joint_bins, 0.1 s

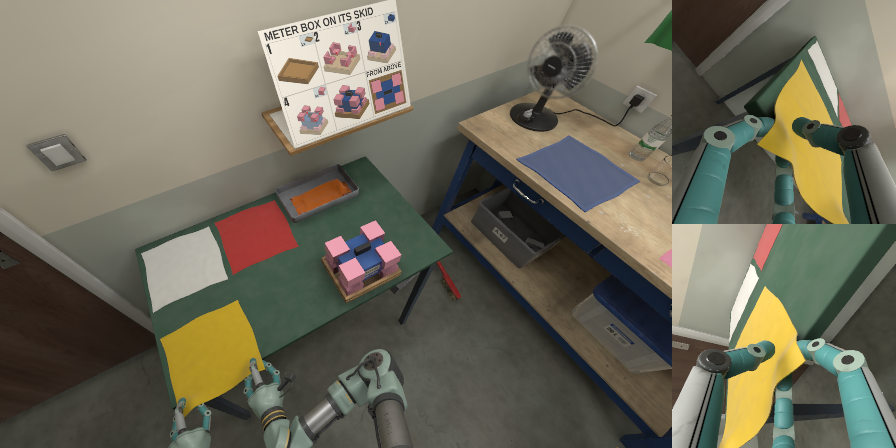R joints 53 28 -100 121 18 -118 -44, 515 -85 17, 94 0 -34, -34 0 -94, 22, tips 0 -19 147, 16 9 147, -17 10 147. L joints 50 33 -97 123 13 -113 -48, 514 115 16, 94 0 -34, 34 0 94, 20, tips 0 18 146, 15 -8 146, -17 -10 146. Torso joints 323. Base. Camera 222 -186 993, 51 -29 -81, -49 -87 0

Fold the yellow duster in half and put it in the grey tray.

128 128 128 128 128 128 128 39 128 128 128 128 128 128 128 128 128 128 128 128 128 128 128 128 38 128 128 128 128 128 128 128 128 128 128 128 128 128
